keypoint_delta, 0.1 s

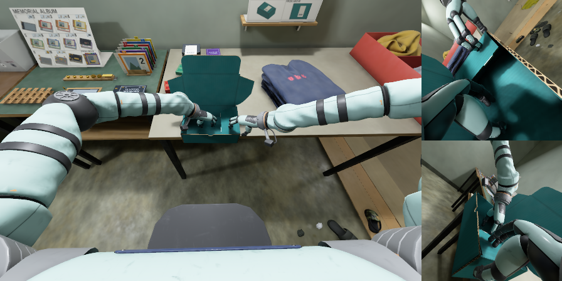R 112 486 345, -22 97 13, -84 -26 47, 46, tips 12 9 104, 17 69 105, 4 67 105. L -20 544 414, -1 99 14, -98 2 -20, 39, tips 12 -16 103, 17 -67 105, 3 -69 105. Base. Head -1 52. Camera 1359, 0 85 52, 100 0 0

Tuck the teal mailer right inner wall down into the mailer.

R503504517506500496489500481t500500500i500500500m500500500 L499510500490499498504501500t501507501i501499500m500500500 B500500500
